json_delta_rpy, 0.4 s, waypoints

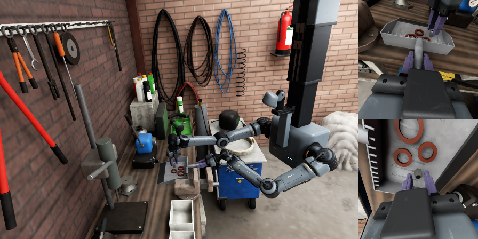R 722 -388 38, 1 -7 -100, 99 13 0, 32. L 580 -268 49, 86 -35 -36, -38 -92 0, 26. Base. Camera 1109 922 1015, -30 -86 -42, -93 36 -8

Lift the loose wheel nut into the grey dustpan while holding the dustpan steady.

{"right": {"position": {"x": 0.1, "y": 0.2, "z": 68.6}}, "left": {"position": {"x": -0.1, "y": -0.2, "z": 0.0}, "rotation": {"roll": 0.0, "pitch": 0.1, "yaw": 0.0}, "grip": 0.70}}
